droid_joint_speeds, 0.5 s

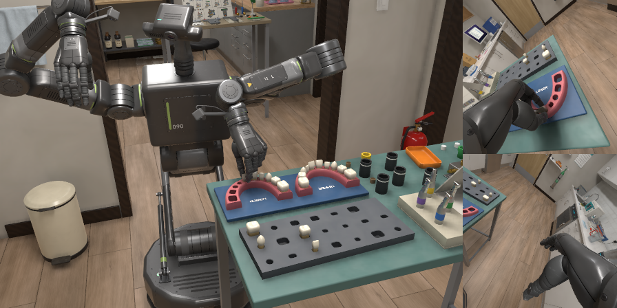R joints 153 58 -81 109 -75 107 -126, 379 -257 286, 0 0 -100, 100 0 0, 96, tips 15 -12 123, 21 106 124, 4 106 125, -13 107 122, -28 104 102. L joints 136 35 -108 123 79 -87 105, 472 125 50, 0 0 -100, -94 -34 0, 5, tips 15 -32 124, 16 -60 125, 7 -45 63, -10 -42 56, -22 -41 51. Torso joints 157. Base. Camera 1396 -35 617, -87 12 -47, 15 99 -4

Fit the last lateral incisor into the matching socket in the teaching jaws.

[0.00, 0.00, 0.00, 0.00, 0.00, 0.00, 0.00, 0.00, 0.000, 0.000, 0.000, 0.000, 0.000, 0.000, 0.000, 0.000, 0.000, 0.000, 0.000, 0.000, 0.000, 0.000, 0.000, 0.09, 0.04, 0.03, -0.17, 0.09, 0.03, -0.27, 0.82, 0.000, 0.015, 0.000, -0.002, -0.017, 0.000, -0.002, 0.002, 0.017, 0.001, 0.004, 0.012, 0.001, 0.005, 0.011, 0.000, 0.000, 0.000, 0.000]
